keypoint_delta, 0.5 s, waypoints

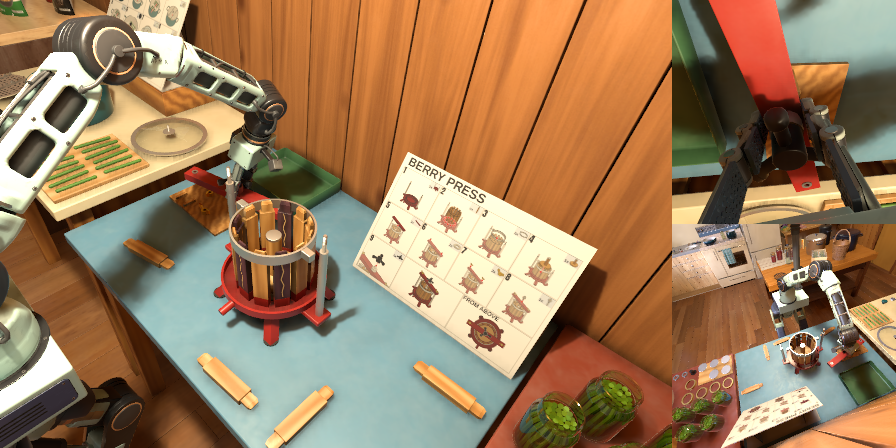R -196 694 904, -30 94 14, -47 -2 -88, 40. Base. Camera 787, 5 66 75, 100 -7 0

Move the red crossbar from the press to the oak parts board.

R501507499490499484508500518
